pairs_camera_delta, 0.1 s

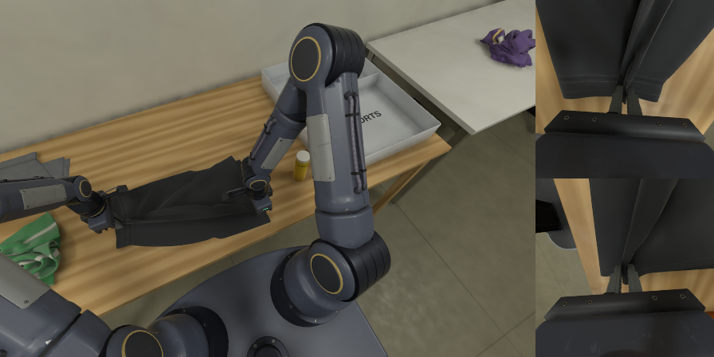R -32 97 804, 0 51 86, -43 -78 46, 11. L -482 145 777, 0 52 86, 43 78 -46, 8. Base. Head -25 59. Camera 774, 0 -51 -86

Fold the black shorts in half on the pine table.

R: position x=+4 y=+7 z=-2 rotation rx=-0.1 ry=+0.1 rz=-0.1 grip=-5 | L: position x=+0 y=+2 z=+0 rotation rx=+0.0 ry=-0.1 rz=+0.0 grip=+1 | base forward=+0 left=+0 turn_left=+0.0
